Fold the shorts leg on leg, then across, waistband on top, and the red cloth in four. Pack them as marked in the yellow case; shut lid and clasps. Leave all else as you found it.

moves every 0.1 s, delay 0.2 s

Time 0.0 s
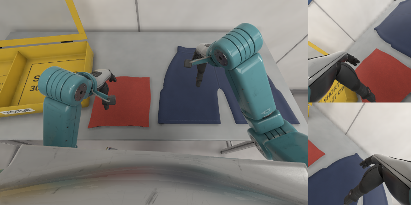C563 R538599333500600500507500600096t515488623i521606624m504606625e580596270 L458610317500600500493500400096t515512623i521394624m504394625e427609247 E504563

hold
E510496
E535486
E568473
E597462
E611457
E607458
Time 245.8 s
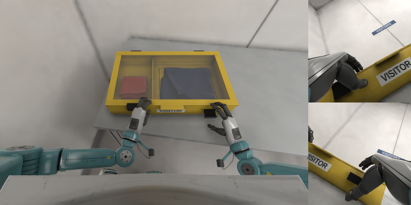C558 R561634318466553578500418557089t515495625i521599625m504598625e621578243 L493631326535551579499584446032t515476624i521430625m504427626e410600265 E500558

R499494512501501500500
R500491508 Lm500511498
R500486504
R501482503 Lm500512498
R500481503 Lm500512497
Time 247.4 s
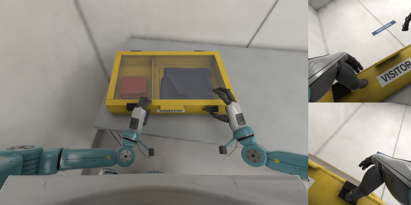C558 R561621325467553579501417556088t515495624i521599625m504598625e624572244 L493631326535551579499584446031t515476624i521430626m504429626e410599265 E500558

R500500501
hold
Rt500500499
hold
Lm501514495
R500500501 L499505499
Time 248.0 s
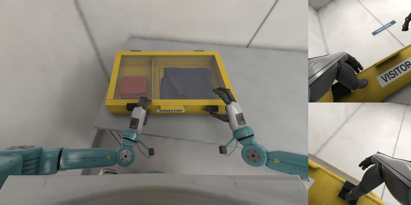C558 R561621325467553578501417556088t515495624i521599625m504598625e624572244 L493631326535551579499584446031t515476624i521430626m504429625e410599265 E500558

R500500502 Lm501515495
R500499504
R500498504
R500498504t500501501
R500499504500499500500
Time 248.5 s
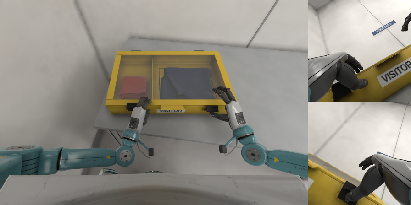C558 R561620326467553578501417556089t515495624i521599625m504598625e624572244 L493630326535551579499584446031t515476624i521430626m505430625e409599265 E500558

R500500505 Lm499514495
R500501504
R500501504
R500500504
R500500504 Lm501514495
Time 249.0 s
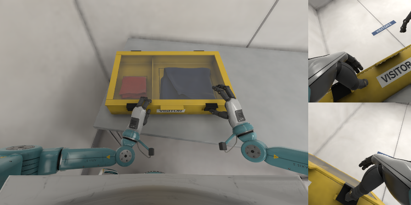C558 R561620328466553578501417556089t515495625i521599625m504598625e624572245 L493630326535551578499584446031t515476624i521430626m503430625e409599265 E500558

R500500503
Rt500501500
Rt500502500
hold
Lt500503500i500498499m500512495
R499501496t499503500 L500502496m500511495
R499501490m500501500 L500499493t500503500i500497500m501510496
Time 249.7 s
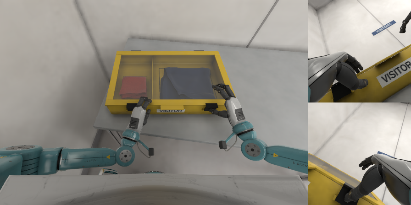C558 R561620329466553578501417556090t516493624i521599625m504598625e624572245 L493630326535551579499584446031t515476624i521430626m504430625e409599265 E500558

R500501484 L498496489t500506500i500494500m501503497
R501500479t500497500i500502500m500503500 L496493484t500503500i500497500m501502498
R501497478 L493491480t500507500i500493500m500494500
R502495478m500501500 L489491476t500501500i500499500m500491503
R503494478t500498500i500502500m500502500 L487493474t500506500i500494500m499485503
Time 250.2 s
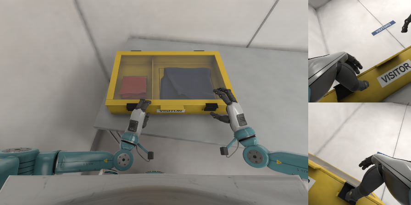C558 R561620321467553578501417556091t515494624i521600625m504600625e626570242 L492628321535552578499583444037t515482624i521424625m505435622e406599261 E500558

R504495477t500498500m500502500 L485493474500501499500t500501500i500499500m499491502e483495490
R505497475499499500500t500498500i500502500m500502500 L484493474498501499500t500506500i500494500m500490501e481493490
R506497475498499501500t500498500m500502500 L483493475t500502500i500499500m500497500e481492488
R506497474498499501500i500501500m500502500 L483494475498501500500t500507500i500494500m500493500
R506498472t500498500i500501500m500502500 L482494475497501499500t500502500i500498500m500498500
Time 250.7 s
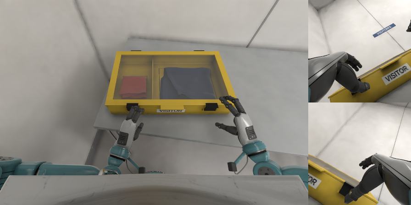C558 R563617308466554577500418557096t515491624i522603625m504603625e629563237 L484623307536554576499582443055t515488624i521418625m504418625e396596255 E500558

R508498472498500501500 L480494475497501499500t500507500i500493500m500493500
R508499472498499501500i500502499m500502500 L479494475498501499500t500502500i500498500m500498500
R508499474498499500500 L480495477498501499500t500507500i500493500m500493500
R507499477t500499500 L483496480498500500500t500503500i500498500m500498500
R506500482499500501500 L487498485498500500500t500508500i500493500m500493500
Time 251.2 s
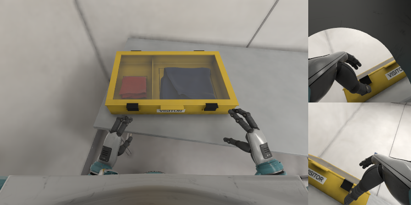C558 R567616294464556575501420560096t515488623i522605624m504605625e631556233 L474620293538557573499579439067t515494624i521412625m504412625e385589247 E500558

R504501488 L491499490t500511500i500489500m500489500
R502501494 L495499496t501514498i500488499m500485500
Li500493499
Li500495499
L500500500t500502500
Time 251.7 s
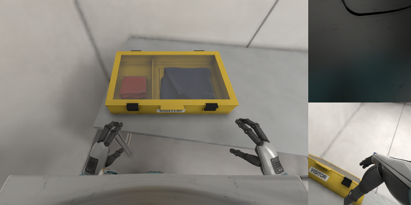C558 R569616287464556574501421561096t515488623i522606624m504606625e632554232 L468619287539558572499578437096t515510623i521397625m504395625e382586244 E500558

hold
hold
L496500502
L492500504
L487500507
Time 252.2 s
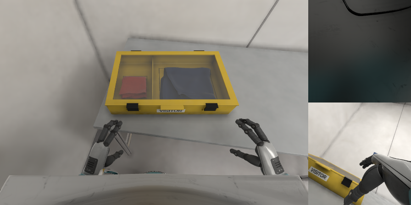C558 R569616287464556574501421561096t515488623i522606624m504606625e632554232 L468619287539558572499578437096t515512623i521394624m504394625e381585244 E500558

L482500509e489485505
L478500511
L476500512
L477501511
L480501510
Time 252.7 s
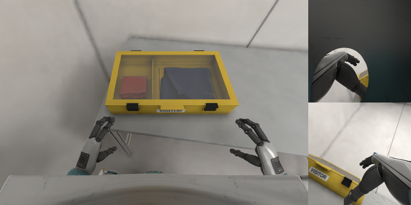C558 R569616287464556574501421561096t515488623i522606624m504606625e632554232 L458619293539558571499578437096t515512623i521394624m504394625e375577246 E500558

L485500508
L490500506
L495500503
hold
hold
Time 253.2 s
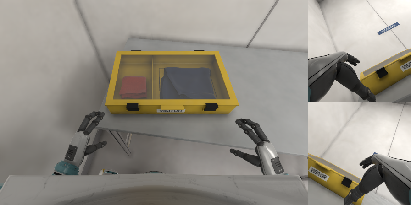C558 R569616287464556574501421561096t515488623i522606624m504606625e632554232 L451619296539558572499578437096t515512623i521394624m504394625e372571245 E500558

hold
hold
hold
hold
hold
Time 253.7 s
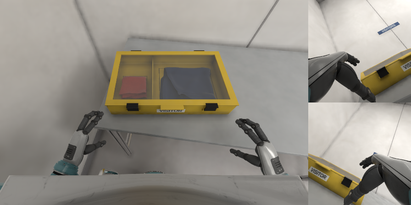C558 R569616287464556574501421561096t515488623i522606624m504606625e632554232 L451619296539558572499578437096t515512623i521394624m504394625e372571245 E500558

hold
hold
hold
hold
hold
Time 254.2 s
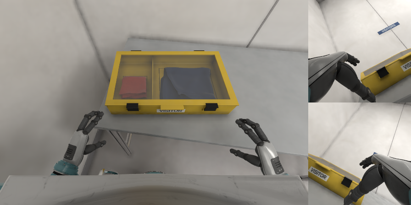C558 R569616287464556574501421561096t515488623i522606624m504606625e632554232 L451619296539558572499578437096t515512623i521394624m504394625e372571245 E500558

done
